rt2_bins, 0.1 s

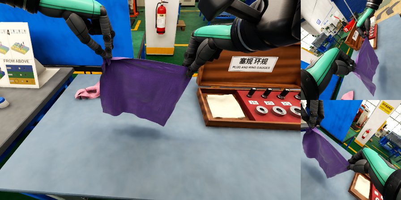R 438 -68 267, 16 22 -96, 95 24 22, 0, tips 15 43 126, 24 51 126, 5 49 126, -10 43 56, -22 42 51. L 447 132 307, 14 -22 -97, -53 80 -26, 0, tips 14 -39 125, 25 -47 125, 2 -47 125, -10 -43 56, -22 -42 51. Base. Head 4 36. Camera 149 6 443, 72 6 -70, 7 -100 -1

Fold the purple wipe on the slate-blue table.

0 128 128 132 123 125 127 255 128 128 128 128 128 128 128 128 128 128 128 128 128 128 128 127 129 126 128 128 133 255 128 128 128 128 128 128 128 128 128 128 128 128 128 128 128 128 128 128 128 128
